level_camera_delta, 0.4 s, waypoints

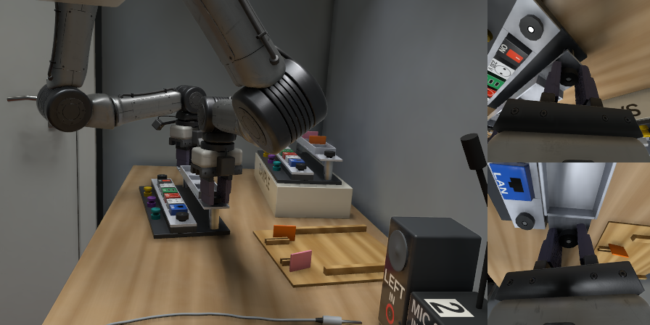R -44 281 949, 0 100 0, 85 0 53, 26. L -140 280 1263, 0 100 0, 58 0 81, 24. Camera 362, 1 21 98, 100 -6 0

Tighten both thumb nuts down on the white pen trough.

R500500500500593500474 L500500498500594500476
